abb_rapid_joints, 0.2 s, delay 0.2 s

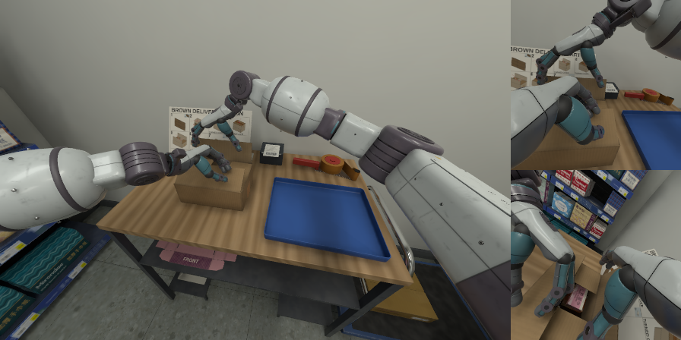R joints 110 20 -72 78 93 -67 -21, 814 115 198, 0 2 -100, 25 97 2, 119, tips 22 -31 142, 30 145 144, 5 147 144. L joints 108 62 -88 123 48 -34 88, 695 79 162, 8 -65 -76, -98 7 -16, 28, tips 21 -34 153, 30 -82 155, 6 -83 155. Torso joints 430. Base. Camera 224 -4 537, 79 -4 -61, -6 -100 0
T_ROB_R: MoveAbsJ [110.4,20.0,-72.2,77.6,93.4,-67.3,-21.1], vmax, fine, tool0;
T_ROB_R: g_MoveTo 119.0;
T_ROB_R: Set_thumb [22.0,-31.2,141.7];
T_ROB_R: Set_index [29.9,145.5,143.6];
T_ROB_R: Set_middle [5.5,146.5,144.1];
T_ROB_L: MoveAbsJ [107.8,61.9,-88.1,123.3,48.4,-34.0,87.6], vmax, fine, tool0;
T_ROB_L: g_MoveTo 28.4;
T_ROB_L: Set_thumb [21.4,-33.9,153.2];
T_ROB_L: Set_index [29.8,-82.1,154.7];
T_ROB_L: Set_middle [6.1,-83.3,155.3];
Set_torso [430.1];
Set_base [0.0,0.0,0.0];

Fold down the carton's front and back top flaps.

T_ROB_R: MoveAbsJ [110.8,22.9,-71.5,80.0,89.8,-64.1,-6.5], vmax, fine, tool0;
T_ROB_R: Set_thumb [21.4,-19.1,149.5];
T_ROB_R: Set_index [29.9,127.6,154.5];
T_ROB_R: Set_middle [6.0,129.1,154.8];
T_ROB_L: MoveAbsJ [107.7,61.8,-88.2,123.2,48.6,-33.9,87.5], vmax, fine, tool0;
T_ROB_L: g_MoveTo 29.3;
T_ROB_L: Set_thumb [21.6,-33.9,153.2];
T_ROB_L: Set_index [29.8,-81.5,154.1];
T_ROB_L: Set_middle [6.1,-85.1,156.1];
